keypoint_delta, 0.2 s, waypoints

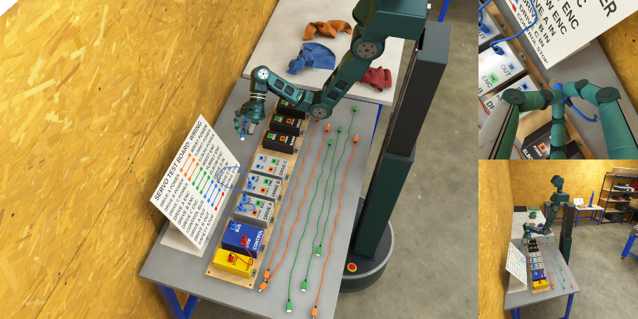R -46 1330 1194, -37 91 -16, -20 10 98, 6, tips 0 -2 144, 14 8 150, -14 8 150. Base. Camera 1556, -4 78 62, 100 5 0

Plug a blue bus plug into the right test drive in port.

R524524468490504531481491537t500500500i469488477m531488477 B500500500
